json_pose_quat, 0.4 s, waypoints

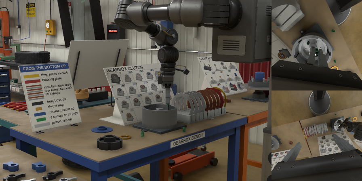R 356 -150 1355, 0 0 -100, 0 100 0, 110. L 406 111 949, 0 0 -100, -67 75 0, 11. Camera -720 1420 1268, 71 -69 -16, -70 -71 0
{"right": {"position": [0.356, -0.150, 1.355], "rotation": [0.000, 0.000, -1.000, 0.000], "gripper": 0.110}, "left": {"position": [0.406, 0.111, 0.949], "rotation": [0.001, 0.357, -0.934, -0.001], "gripper": 0.011}}

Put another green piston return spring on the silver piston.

{"right": {"position": [0.356, -0.149, 1.356]}, "left": {"position": [0.405, 0.107, 0.942], "rotation": [-0.001, 0.354, -0.935, -0.001], "gripper": 0.000}}
